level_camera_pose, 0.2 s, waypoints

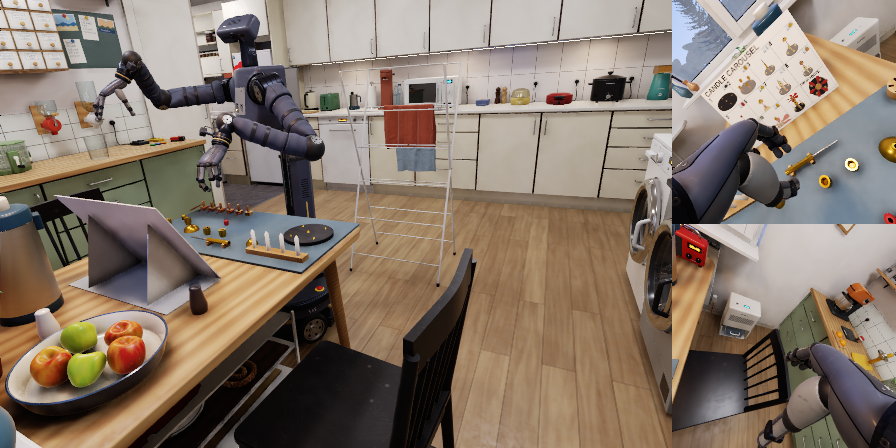R -874 83 1593, 0 100 0, -85 0 -53, 96, tips 15 -12 123, 21 106 124, 4 106 125, -13 107 122, -28 104 102. L -447 321 1294, 0 100 0, 47 0 88, 36, tips 15 -21 124, 24 -72 125, 6 -73 125, -10 -40 66, -21 -39 59. Base. Camera 1270, -3 35 93, 100 7 0
R282521648500600500415500447096t500500500i500500500m500500500r500500500l500500500 L388580574500600500547500588036t500500500i500500500m500500500r500500500l500500500 B500500500

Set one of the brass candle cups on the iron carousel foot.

L388581573500600500547500588036t500499500l499500501
